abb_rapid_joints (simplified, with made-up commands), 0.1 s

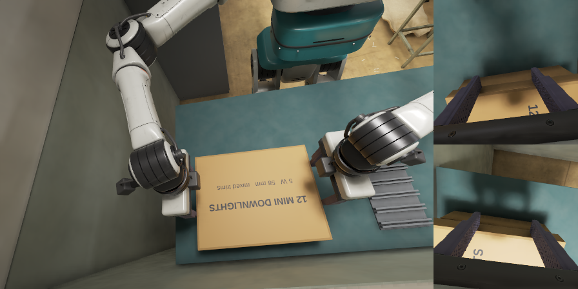R joints 80 56 -76 79 -99 93 -72, 533 -408 891, 5 -4 -100, -100 -6 -4, 90. L joints 86 -5 -86 60 -98 89 -22, 514 -73 878, 5 -2 -100, 100 6 5, 90. Torso joints 329. Base. Camera 609 -265 1425, -38 -12 -92, 3 99 -14
T_ROB_R: MoveAbsJ [80.4,56.5,-76.0,79.0,-99.4,93.2,-72.0], v10, fine, tool0;
T_ROB_R: g_MoveTo 90.5;
T_ROB_L: MoveAbsJ [85.5,-4.9,-86.1,60.1,-97.9,89.3,-21.9], v10, fine, tool0;
T_ROB_L: g_MoveTo 90.3;
Set_torso [328.7];
Set_base [0.0,0.0,0.0];

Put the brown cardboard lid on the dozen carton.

T_ROB_R: MoveAbsJ [80.2,55.8,-76.0,77.4,-99.2,92.6,-72.9], v80, fine, tool0;
T_ROB_R: g_MoveTo 90.4;
T_ROB_L: MoveAbsJ [85.5,-6.5,-86.0,57.5,-97.9,88.7,-22.6], v150, fine, tool0;
T_ROB_L: g_MoveTo 90.2;
Set_base [-0.1,0.0,0.0];
